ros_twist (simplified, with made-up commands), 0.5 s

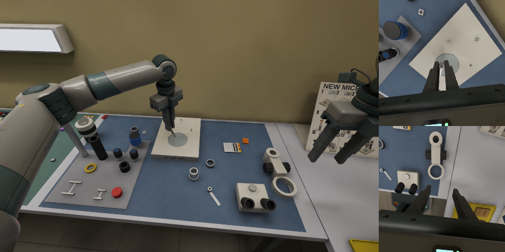R 461 -342 214, 0 0 -100, 0 -100 0, 60. L 678 139 101, -1 -1 -100, 81 -59 -1, 14. Base. Camera 140 6 579, 75 7 -66, 9 -100 0

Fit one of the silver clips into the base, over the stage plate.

right_twist: {linear: {x: 0.000, y: 0.000, z: 0.000}, angular: {x: 0.00, y: 0.00, z: 0.00}}
right_gripper: {position: 0.060}
left_twist: {linear: {x: 0.073, y: 0.034, z: -0.043}, angular: {x: 0.00, y: 0.00, z: 0.21}}
left_gripper: {position: 0.000}
cmd_vel: {linear: {x: 0.000, y: 0.000}, angular: {z: 0.000}}
